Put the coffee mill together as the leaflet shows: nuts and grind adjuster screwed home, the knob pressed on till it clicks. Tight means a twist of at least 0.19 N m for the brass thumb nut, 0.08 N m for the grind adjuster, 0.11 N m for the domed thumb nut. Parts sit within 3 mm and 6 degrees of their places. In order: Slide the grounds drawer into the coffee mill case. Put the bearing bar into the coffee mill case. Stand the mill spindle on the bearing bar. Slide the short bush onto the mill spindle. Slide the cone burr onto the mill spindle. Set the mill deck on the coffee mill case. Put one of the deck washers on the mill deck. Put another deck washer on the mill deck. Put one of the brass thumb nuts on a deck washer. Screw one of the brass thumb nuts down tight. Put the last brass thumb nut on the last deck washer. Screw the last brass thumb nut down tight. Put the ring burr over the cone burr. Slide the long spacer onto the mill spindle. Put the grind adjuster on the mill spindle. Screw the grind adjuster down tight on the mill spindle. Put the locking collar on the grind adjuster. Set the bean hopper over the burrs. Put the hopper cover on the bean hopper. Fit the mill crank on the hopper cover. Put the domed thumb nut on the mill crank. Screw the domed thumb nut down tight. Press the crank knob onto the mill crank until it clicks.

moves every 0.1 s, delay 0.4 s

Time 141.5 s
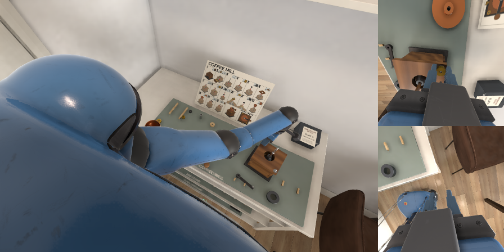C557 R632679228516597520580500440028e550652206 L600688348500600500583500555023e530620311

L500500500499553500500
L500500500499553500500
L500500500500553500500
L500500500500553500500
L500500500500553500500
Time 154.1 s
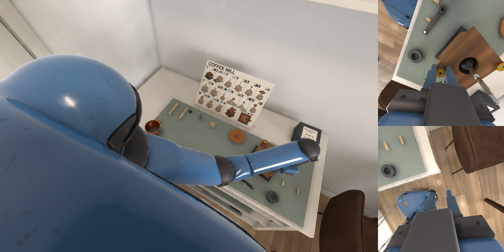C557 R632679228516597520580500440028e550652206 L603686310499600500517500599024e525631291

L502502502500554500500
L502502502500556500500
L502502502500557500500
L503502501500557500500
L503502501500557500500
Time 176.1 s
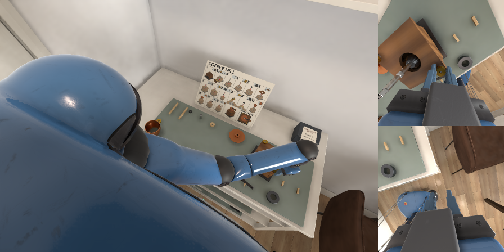C557 R632679228516597520580500440028e550652206 L604688310501600499490500400024e526631292

L500500500500554500500
L500500500500553500500
L500500500500553500500
L500500500500554500500
L500500500500554500500
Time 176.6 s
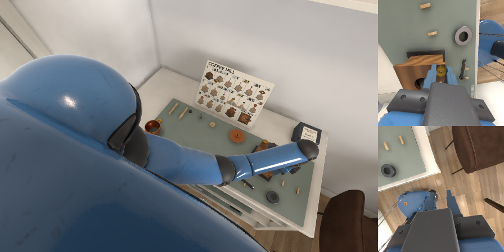C557 R632679228516597520580500440028e550652206 L604688310500600499409500459024e526630292

L500500501500554500500
L500500501500554500500
L500500501500550500510
L500500500500531500507
hold
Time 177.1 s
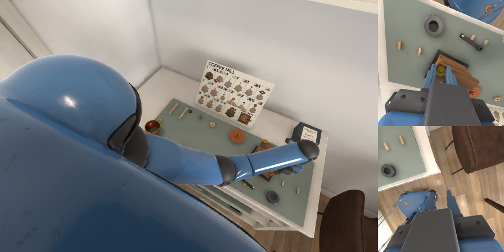C557 R632679228516597520580500440028e550652206 L604688310499600500418500557024e526630292

hold
hold
L500499500
hold
hold
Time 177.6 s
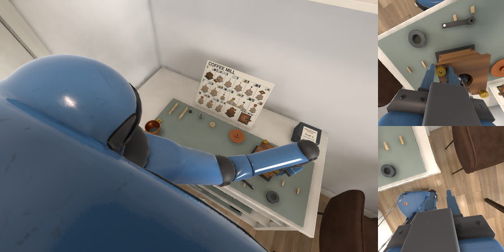C557 R632679228516597520580500440028e550652206 L604688310499600500454500589031e526630292

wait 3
L500500500500477500500
L500500500500454500500
L500500500500447500500
L500500500500446500500
L499500500500446500500
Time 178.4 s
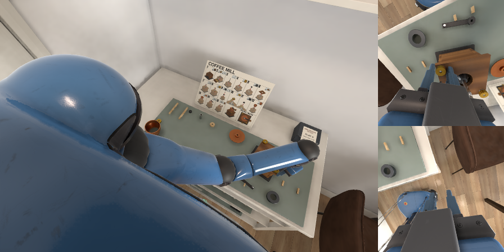C557 R632679228516597520580500440028e550652206 L604688310499600500449500586031e526630292

L499500500500447500500
L500499500500446500500
L500499499500446500500
L500500499500447501500
L500500500500446501500
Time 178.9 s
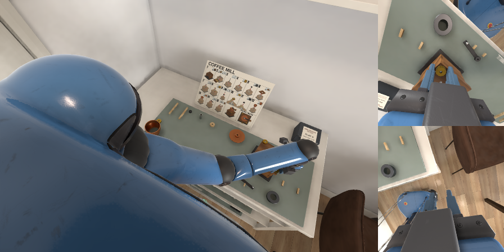C557 R632679228516597520580500440028e550652206 L604688310500600499400500491031e526630292

L500499500500446500500
L500500500500446500500
L500500500500446500500
L500499500500446500500
L500500500500447500500
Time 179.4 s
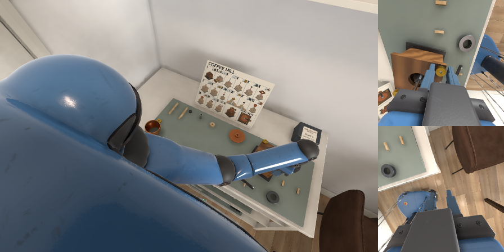C557 R632679228516597520580500440028e550652206 L604688310500600499449499414031e526630292

L500500500500447500500
L500500500500446500500
L500499500500446500500
L500499500500446500500
L500500500500446500500
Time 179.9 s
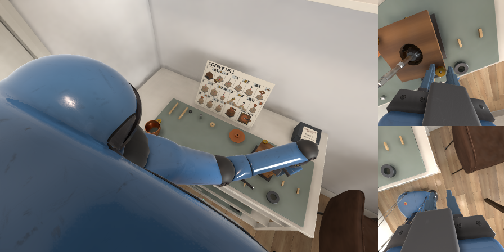C557 R632679228516597520580500440028e550652206 L604688310501600500557499418031e526631292

L500500500500446500500
L500499500501447500500
L499499500501447500500
L499500500500446500500
L500500500500446500500
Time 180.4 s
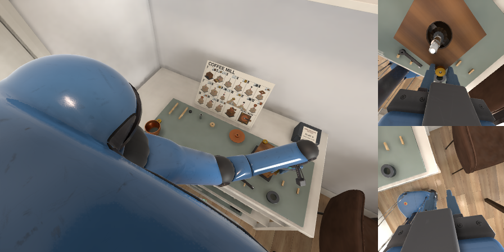C557 R632679228516597520580500440028e550652206 L604688310500600500600500508031e526631292

L500500501500450500479
L500500500500469500500
hold
hold
hold
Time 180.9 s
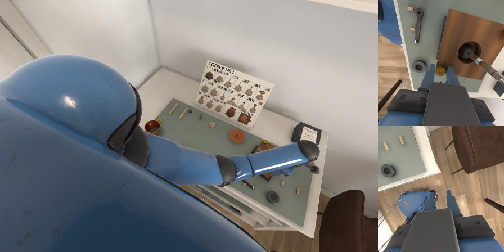C557 R632679228516597520580500440028e550652206 L604688310499600501546500589031e526630292

hold
L500500501500504500500
L500500501500522500500
L500500501500542500500
L500500501500552500500
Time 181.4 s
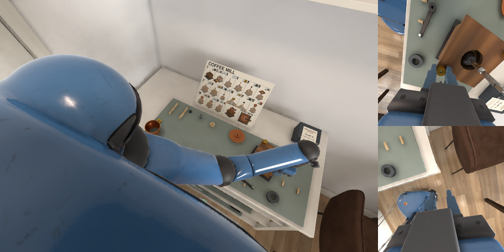C557 R632679228516597520580500440028e550652206 L604688310499600501538500593024e526630292

L500500501500553500500
L500500501500553500500
L500500501500553500500
L500500501500553500500
L500500501499553500500
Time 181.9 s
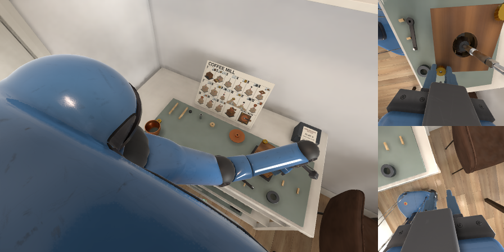C557 R632679228516597520580500440028e550652206 L604688310500600501591500542024e526630292

L501500501499553500500
L501500501500553500500
L501500501500553500500
L501500501500553500500
L501500501500553499500
